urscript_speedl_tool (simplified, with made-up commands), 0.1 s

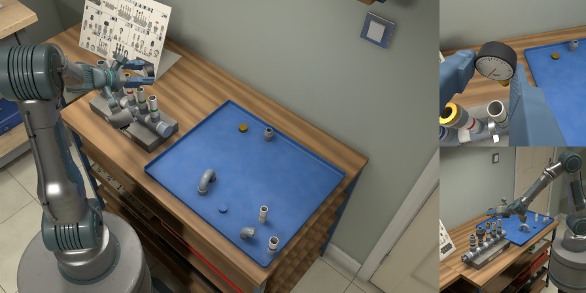R -220 950 1047, 68 49 54, 45 30 -84, 48. Base. Camera 1209, 1 78 63, 100 -1 0

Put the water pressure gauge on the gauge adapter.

speedl(in_tool([-0.029, -0.136, -0.081, 0.64, -0.21, -0.14]), a=5)
rq_move(146)
set_base([0.000, 0.000, 0.00])
